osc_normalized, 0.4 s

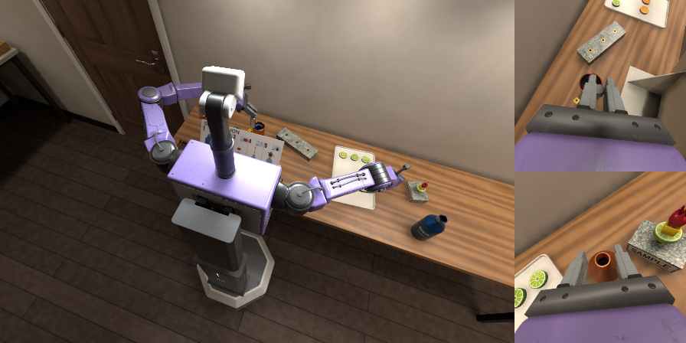R 579 -709 76, 70 -44 -56, -53 -85 0, 50. L 573 90 237, 17 -67 -72, -97 -24 -1, 18. Base. Camera -336 -223 1204, 51 15 -85, 33 -94 3

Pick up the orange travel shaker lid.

[0.009, -0.010, -0.045, 0.000, 0.000, 0.000, -0.07, 0.069, -0.072, -0.130, -0.011, -0.005, -0.006, 0.79, 0.000, 0.000, 0.000]
